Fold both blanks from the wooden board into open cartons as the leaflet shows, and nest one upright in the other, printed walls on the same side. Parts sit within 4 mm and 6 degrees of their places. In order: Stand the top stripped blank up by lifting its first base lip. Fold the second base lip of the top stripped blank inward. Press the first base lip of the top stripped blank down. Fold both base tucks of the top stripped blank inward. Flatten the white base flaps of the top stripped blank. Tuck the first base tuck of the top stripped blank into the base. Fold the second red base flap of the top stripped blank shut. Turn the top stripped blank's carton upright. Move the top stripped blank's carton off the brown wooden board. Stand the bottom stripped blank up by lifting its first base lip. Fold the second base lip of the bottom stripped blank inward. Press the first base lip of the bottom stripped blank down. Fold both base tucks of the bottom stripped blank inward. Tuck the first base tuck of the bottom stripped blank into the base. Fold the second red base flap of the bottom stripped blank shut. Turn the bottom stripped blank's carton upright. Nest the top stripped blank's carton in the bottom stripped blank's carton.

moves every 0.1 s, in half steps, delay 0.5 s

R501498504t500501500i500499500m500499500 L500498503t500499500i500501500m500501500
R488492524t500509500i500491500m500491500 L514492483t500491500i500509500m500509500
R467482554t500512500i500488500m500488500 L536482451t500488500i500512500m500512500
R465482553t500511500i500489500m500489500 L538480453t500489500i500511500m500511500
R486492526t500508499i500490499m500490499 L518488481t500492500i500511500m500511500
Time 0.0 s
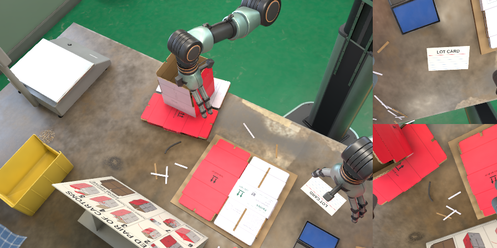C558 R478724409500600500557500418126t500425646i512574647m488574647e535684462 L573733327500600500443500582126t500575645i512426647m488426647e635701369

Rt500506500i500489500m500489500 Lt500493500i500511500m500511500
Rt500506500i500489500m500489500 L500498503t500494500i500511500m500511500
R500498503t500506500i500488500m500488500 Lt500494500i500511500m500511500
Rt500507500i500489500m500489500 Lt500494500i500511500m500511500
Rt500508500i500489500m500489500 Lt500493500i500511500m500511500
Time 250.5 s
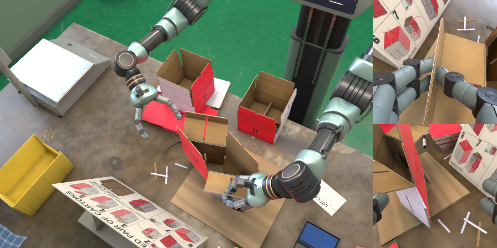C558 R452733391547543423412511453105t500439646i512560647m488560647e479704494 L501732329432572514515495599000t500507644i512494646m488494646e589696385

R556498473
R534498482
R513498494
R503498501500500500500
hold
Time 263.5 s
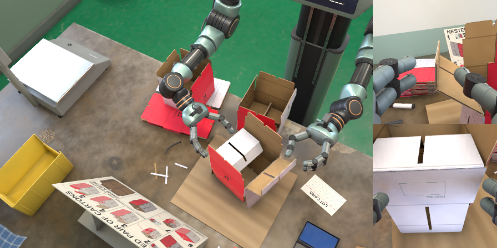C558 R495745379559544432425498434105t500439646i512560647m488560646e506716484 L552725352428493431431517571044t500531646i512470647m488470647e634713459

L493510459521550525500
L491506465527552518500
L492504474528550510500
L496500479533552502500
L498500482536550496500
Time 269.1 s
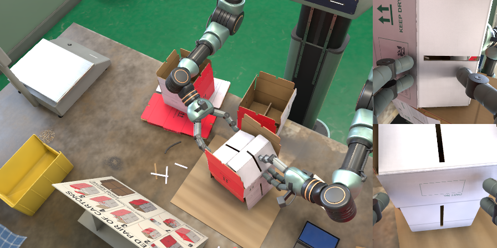C558 R497745382554545429421499439104t500439646i512560647m488560646e510718490 L530735351440548564468412536048t500533645i512468647m488468646e605702382

R496474498489502505500t500504500i500488500m500488500
R496474493490502507500t500504500i500488500m500495500
R497476492490500507500t500506500i500495500m500495500
R499474491491500504500t500508500i500495500m500496500
R499474491492500503500t500509500
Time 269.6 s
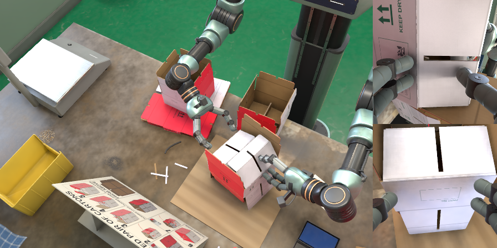C558 R497740382553542426421493440082t500449646i512550647m488548646e510718492 L530735351440548564468412536048t500533645i512468647m488468646e605702382

R497474492493500504500t500506499i500491499m500492499
R497474492493502504500t500502500i500499500m500499500
R498474494493502504500t500501500
R498472494492500503500t500501500
R498476494494500502500
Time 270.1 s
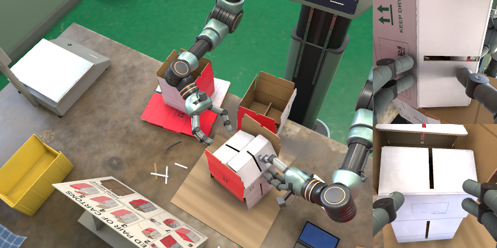C558 R496734380550538422421484441063t500458646i512538647m488538646e510718492 L530735351440548564468412536048t500533645i512468647m488468646e605702382

R507486486497500502500
R521498477
R527504472
R527504472
R527504475
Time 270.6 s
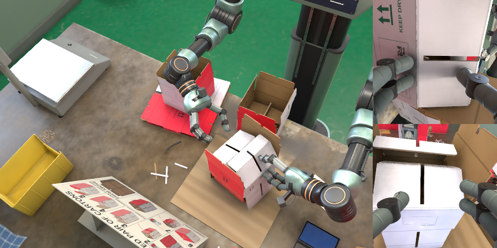C558 R495727377548535420421477443056t500462645i512535647m488536646e509717491 L530735351440548564468412536048t500533645i512468647m488468646e605702382

R525502476
R515500486
hold
hold
hold
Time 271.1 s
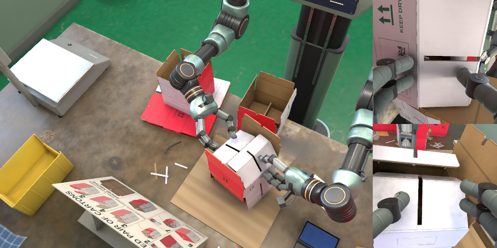C558 R500727370548534419421476443056t500463645i512536647m488536646e514718484 L530735351440548564468412536048t500533645i512468647m488468646e605702382

R502498503
R504500502
R504506499
R507514496
R507512493501500502500
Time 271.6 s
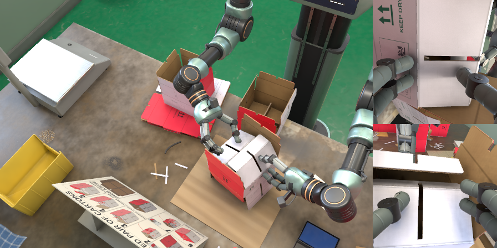C558 R502727367548534419421476443056t500463645i512536647m488536646e518718481 L530735351440548564468412536048t500533645i512468647m488468646e605702382

R507510493504502502500
R507512496505502504500
R507514496505502504500
R505512497505502504500
R505510497505502504500
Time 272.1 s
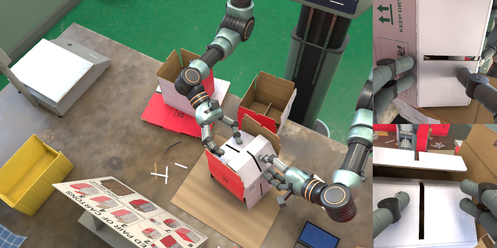C558 R503730367548534419421476443056t500463645i512536647m488536646e519718480 L530735351440548564468412536048t500533645i512468647m488468646e605702382

R504510499505500504500
R503510501505500504500
R503508501
R503508501501502502500
hold
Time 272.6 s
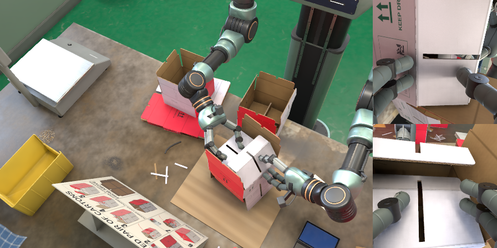C558 R505733365545540420421476443056t500463645i512536647m488536646e522718478 L530735351440548564468412536048t500533645i512468647m488468646e605702382

hold
hold
R499490503
R499478506
R498462508
